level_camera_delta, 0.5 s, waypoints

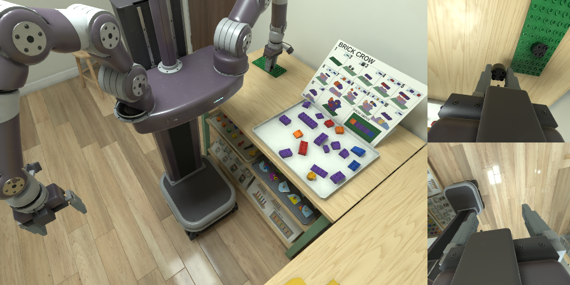R -418 630 221, 0 100 0, -83 0 -55, 94. L 290 792 1098, -1 100 -1, 76 1 65, 30. Base. Camera 866, -1 80 60, 100 2 0

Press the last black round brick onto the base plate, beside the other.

R500500500 L501510613501501499470 B500500500
